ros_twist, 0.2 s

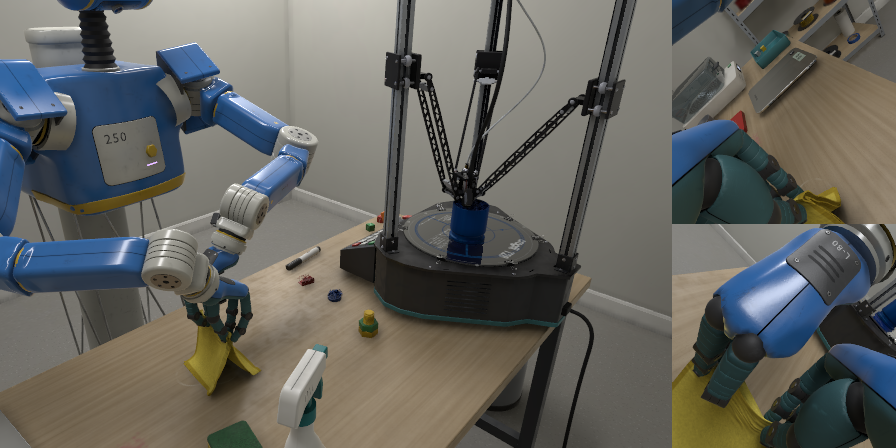R 584 -138 100, 0 0 -100, 2 100 0, 0, tips 16 38 125, 22 52 126, 3 47 125. L 508 -133 97, -1 0 -100, 2 100 0, 0, tips 15 -37 125, 21 -51 126, 2 -48 125. Base. Camera 1169 -613 644, -54 73 -41, 80 60 2

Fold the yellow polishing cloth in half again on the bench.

right_twist: {linear: {x: -0.002, y: -0.031, z: 0.102}, angular: {x: 0.00, y: 0.00, z: 0.00}}
right_gripper: {position: 0.000}
right_thumb: {thumb_x: 0.000, thumb_y: 0.000, thumb_z: 0.000}
right_index: {index_x: 0.000, index_y: 0.000, index_z: 0.000}
right_middle: {middle_x: 0.000, middle_y: 0.000, middle_z: 0.000}
left_twist: {linear: {x: 0.001, y: -0.033, z: 0.107}, angular: {x: 0.00, y: 0.00, z: 0.00}}
left_gripper: {position: 0.000}
left_thumb: {thumb_x: 0.000, thumb_y: 0.000, thumb_z: 0.000}
left_index: {index_x: 0.000, index_y: 0.000, index_z: 0.000}
left_middle: {middle_x: 0.000, middle_y: 0.000, middle_z: 0.000}
cmd_vel: {linear: {x: 0.000, y: 0.000}, angular: {z: 0.00}}
